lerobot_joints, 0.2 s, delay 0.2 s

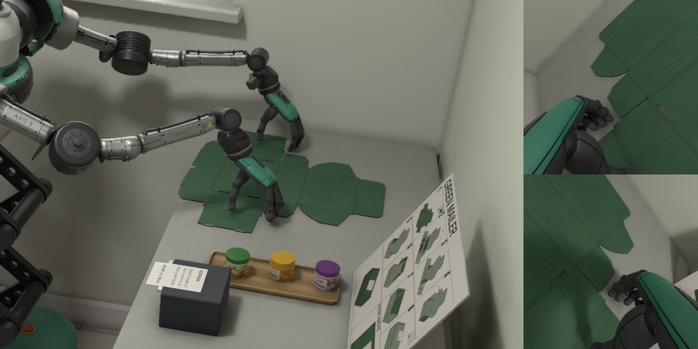R joints 69 1 -47 53 21 -78 26, 670 -27 21, -11 -15 -98, 98 13 -13, 69, tips 15 5 125, 20 89 125, 4 89 125, -12 90 122, -27 91 108. L joints 66 33 -32 51 49 -70 -7, 681 357 21, -14 0 -99, -98 12 14, 70, tips 15 -5 124, 21 -90 125, 4 -89 125, -12 -90 122, -28 -91 109. Torso joints 222. Base. Camera 819 -1733 975, -7 89 -45, 99 13 11
{"right_j1.pos": 69.1, "right_j2.pos": 0.5, "right_j3.pos": -47.1, "right_j4.pos": 53.4, "right_j5.pos": 20.6, "right_j6.pos": -77.6, "right_j7.pos": 26.2, "right_grip.pos": 72, "right_thumb_x.pos": 15.0, "right_thumb_y.pos": 4.6, "right_thumb_z.pos": 124.7, "right_index_x.pos": 20.4, "right_index_y.pos": 88.6, "right_index_z.pos": 125.5, "right_middle_x.pos": 4.2, "right_middle_y.pos": 89.1, "right_middle_z.pos": 125.2, "right_ring_x.pos": -12.3, "right_ring_y.pos": 90.0, "right_ring_z.pos": 121.6, "right_little_x.pos": -27.3, "right_little_y.pos": 91.2, "right_little_z.pos": 108.5, "left_j1.pos": 65.6, "left_j2.pos": 32.9, "left_j3.pos": -32.0, "left_j4.pos": 51.3, "left_j5.pos": 48.9, "left_j6.pos": -69.6, "left_j7.pos": -6.5, "left_grip.pos": 73, "left_thumb_x.pos": 15.0, "left_thumb_y.pos": -4.6, "left_thumb_z.pos": 124.5, "left_index_x.pos": 20.6, "left_index_y.pos": -89.5, "left_index_z.pos": 125.3, "left_middle_x.pos": 4.2, "left_middle_y.pos": -89.3, "left_middle_z.pos": 125.2, "left_ring_x.pos": -12.3, "left_ring_y.pos": -90.3, "left_ring_z.pos": 121.8, "left_little_x.pos": -27.5, "left_little_y.pos": -91.3, "left_little_z.pos": 108.5, "t1.pos": 221.9, "forward.pos": 0.0, "left.pos": 0.0, "turn_left.pos": 0.0}

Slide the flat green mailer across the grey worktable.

{"right_j1.pos": 68.8, "right_j2.pos": 0.3, "right_j3.pos": -47.2, "right_j4.pos": 53.5, "right_j5.pos": 20.5, "right_j6.pos": -77.9, "right_j7.pos": 26.4, "right_grip.pos": 73, "right_thumb_x.pos": 15.1, "right_thumb_y.pos": 4.3, "right_thumb_z.pos": 124.7, "right_index_x.pos": 20.7, "right_index_y.pos": 89.4, "right_index_z.pos": 125.6, "right_middle_x.pos": 4.1, "right_middle_y.pos": 89.3, "right_middle_z.pos": 125.2, "right_ring_x.pos": -12.3, "right_ring_y.pos": 90.0, "right_ring_z.pos": 121.6, "right_little_x.pos": -27.3, "right_little_y.pos": 91.8, "right_little_z.pos": 108.6, "left_j1.pos": 64.9, "left_j2.pos": 33.1, "left_j3.pos": -31.9, "left_j4.pos": 52.2, "left_j5.pos": 48.8, "left_j6.pos": -69.7, "left_j7.pos": -6.1, "left_grip.pos": 73, "left_thumb_x.pos": 15.2, "left_thumb_y.pos": -4.3, "left_thumb_z.pos": 124.5, "left_index_x.pos": 20.5, "left_index_y.pos": -89.7, "left_index_z.pos": 125.3, "left_middle_x.pos": 4.2, "left_middle_y.pos": -89.5, "left_middle_z.pos": 125.2, "left_ring_x.pos": -12.3, "left_ring_y.pos": -89.8, "left_ring_z.pos": 121.8, "left_little_x.pos": -27.5, "left_little_y.pos": -91.4, "left_little_z.pos": 108.6, "t1.pos": 221.7, "forward.pos": 0.0, "left.pos": -0.2, "turn_left.pos": 0.0}
